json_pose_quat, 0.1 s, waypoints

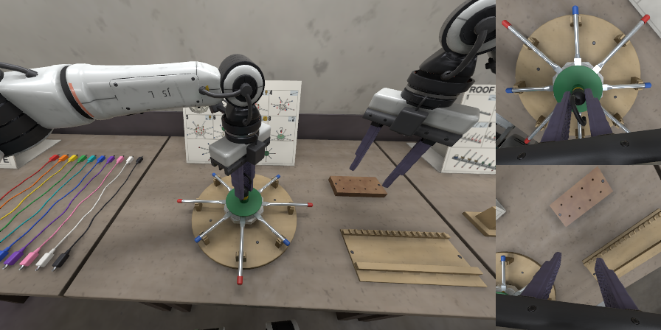R 394 -308 952, 0 0 -100, -78 -62 0, 60. L 418 -17 886, 0 -1 -100, 70 -71 0, 24. Base. Camera 152 -6 1222, 73 -6 -68, -8 -100 0
{"right": {"position": [0.394, -0.308, 0.952], "rotation": [0.001, 0.901, -0.434, 0.002], "gripper": 0.060}, "left": {"position": [0.418, -0.017, 0.886], "rotation": [0.003, 0.925, 0.381, -0.001], "gripper": 0.024}, "base": [0.000, 0.000, 0.000]}

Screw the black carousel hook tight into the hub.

{"right": {"position": [0.394, -0.307, 0.952], "rotation": [0.001, 0.903, -0.430, 0.002]}, "left": {"position": [0.418, -0.017, 0.885], "rotation": [-0.002, 0.991, 0.134, 0.000], "gripper": 0.021}, "base": [0.000, 0.000, -0.001]}
